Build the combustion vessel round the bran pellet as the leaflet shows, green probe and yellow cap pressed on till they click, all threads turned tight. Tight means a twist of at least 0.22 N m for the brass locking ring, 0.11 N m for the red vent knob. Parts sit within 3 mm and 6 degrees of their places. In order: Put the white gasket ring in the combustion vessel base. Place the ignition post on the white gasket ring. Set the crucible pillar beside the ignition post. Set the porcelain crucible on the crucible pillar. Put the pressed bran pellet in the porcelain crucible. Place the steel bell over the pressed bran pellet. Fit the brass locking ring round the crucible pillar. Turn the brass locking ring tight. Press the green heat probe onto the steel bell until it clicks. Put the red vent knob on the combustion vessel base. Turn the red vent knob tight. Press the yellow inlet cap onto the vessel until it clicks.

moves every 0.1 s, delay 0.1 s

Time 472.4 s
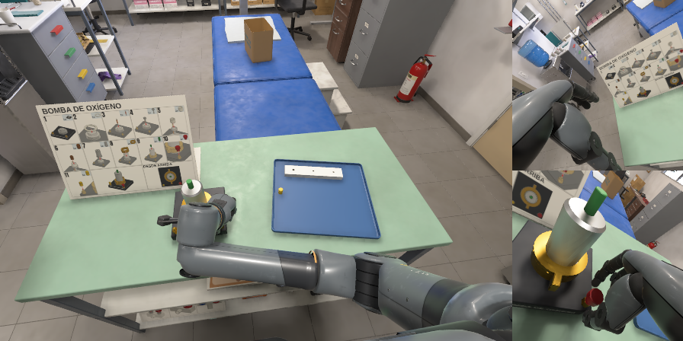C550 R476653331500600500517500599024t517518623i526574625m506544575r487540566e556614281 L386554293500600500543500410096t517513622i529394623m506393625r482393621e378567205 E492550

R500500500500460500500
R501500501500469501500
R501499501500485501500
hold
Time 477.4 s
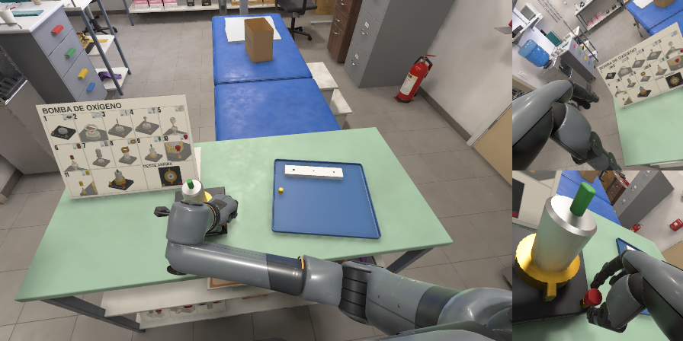C550 R476653331500600500544500590018t514523623i526570625m506544565r487542559e550616278 L386554293500600500543500410096t517513622i529394623m506393625r482393621e378567205 E492550

Rt502497500i500502500m500500506r500499505
Rm500500505r500499505
Rm500499504
hold
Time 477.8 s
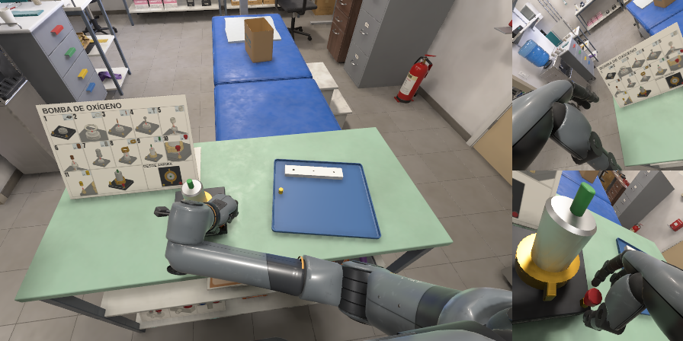C550 R476653331500600500544500590024t516519623i526574625m506544573r487540565e550616278 L386554293500600500543500410096t517513622i529394623m506393625r482393621e378567205 E492550

Rr500500501
Rm500500501
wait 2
R500492500e501497504
R500485500
R500485500
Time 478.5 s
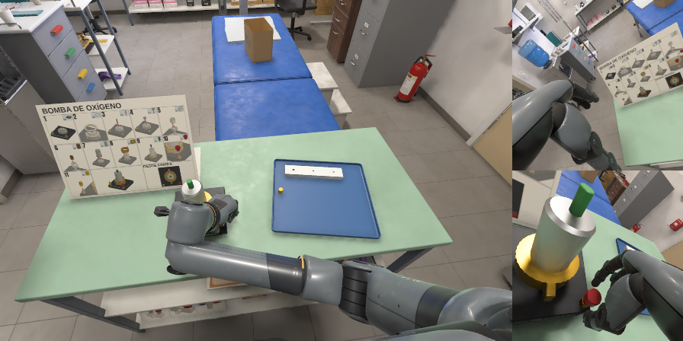C550 R476652331500600500544500590024t516518623i526574625m506544575r487540567e550615279 L386554293500600500543500410096t517513622i529394623m506393625r482393621e378567205 E492550

R500490500
R500495500
hold
hold
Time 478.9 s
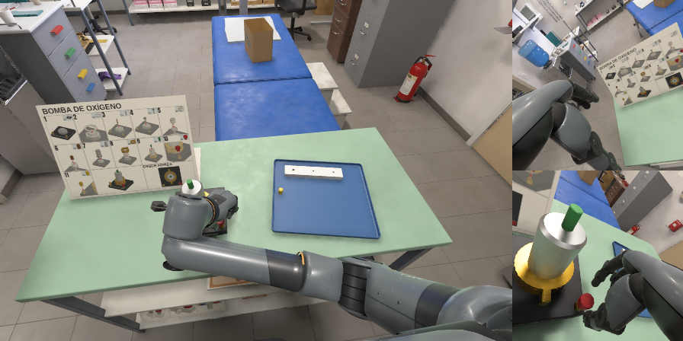C550 R476647331500600500544500590024t516518623i526574625m506544575r487540567e549615279 L386554293500600500543500410096t517513622i529394623m506393625r482393621e379567205 E492550

L501500500
hold
Rt500497501i500505501m500500504
Rt500487502i501515502m500505522
Rt501477501i502522501m500527542
Rt501474498i502525497m500552543
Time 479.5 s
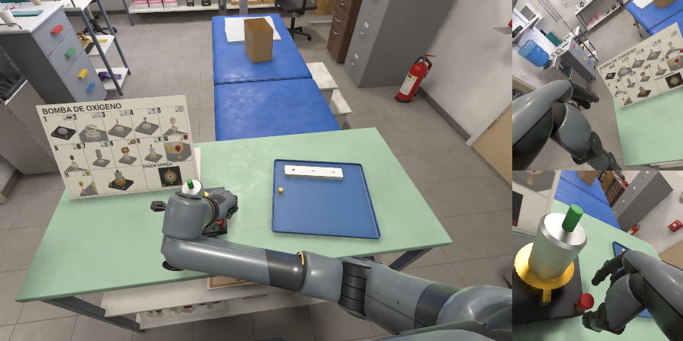C550 R476647331500600500544500590031t516514624i527580626m506543582r487540567e549615279 L386554293500600500543500410096t517513622i529394623m506393625r482393621e379567205 E492550

Rt501481497i502517496m500552526
Rm500538507
Rm500518500
hold
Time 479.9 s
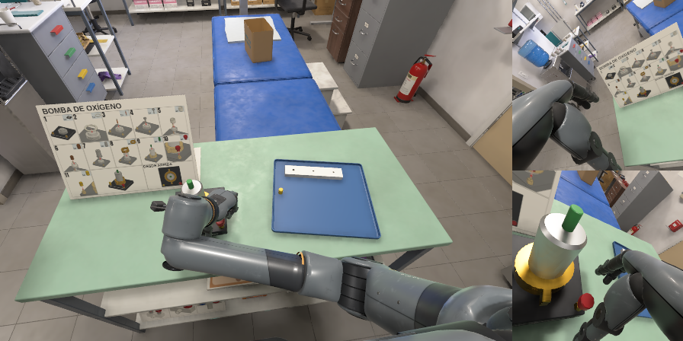C550 R476647331500600500544500590095t517488622i529602625m506599625r487540567e549615279 L387554293500600500543500410096t517513622i529394623m506393625r482393621e379567205 E492550

hold
hold
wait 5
R510494506t500509502i500499500m500498500
R521490513500499500500t500515502i499494500m500492500
